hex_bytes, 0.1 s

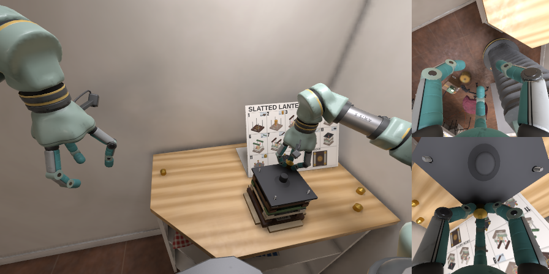R 292 456 439, 0 100 0, -50 0 87, 18, tips 0 -17 146, 15 8 146, -15 9 146. L -256 290 270, 0 100 0, 93 0 36, 63, tips 0 40 147, 35 -20 147, -35 -20 147. Base. Camera 606, 0 61 79, 100 0 0

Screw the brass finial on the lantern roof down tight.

7FC7FC800801801652F7C8007B982085F82E82D7AC83F82D8008008008008008008D5800800800800800800800800800800800800
